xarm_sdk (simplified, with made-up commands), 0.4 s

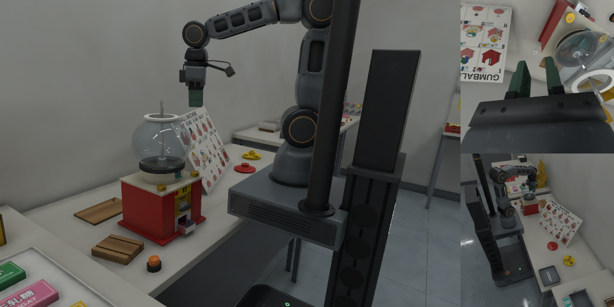R 344 138 349, 0 -1 -100, -56 83 -1, 26. Base. Camera -221 855 464, 50 -82 -29, -85 -53 5
arm.set_servo_cartesian([344.0, 137.7, 349.1, -179.6, -0.4, -146.0])
arm.set_gripper_position(237)
base.move(0.0, 0.0, 0.0)

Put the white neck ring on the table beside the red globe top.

arm.set_servo_cartesian([334.7, 234.6, 384.5, -180.0, -0.3, -139.3])
